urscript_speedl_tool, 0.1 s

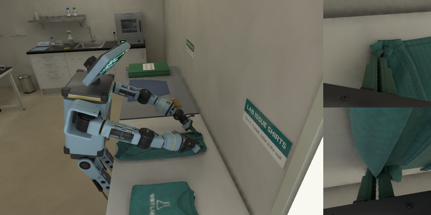R 249 1022 1142, 58 73 36, -47 -5 88, 6. L 246 1017 1342, 67 72 -21, -29 -1 -96, 3. Base. Camera 1042, -2 50 87, 100 3 0

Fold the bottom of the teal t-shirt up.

speedl(in_tool([-0.057, 0.009, -0.103, 0.04, 0.11, -0.31]), a=5) # right
rq_move(240) # right
speedl(in_tool([0.040, 0.014, -0.093, -0.02, -0.12, 0.22]), a=5) # left
rq_move(250) # left
set_base([0.000, 0.000, 0.00])
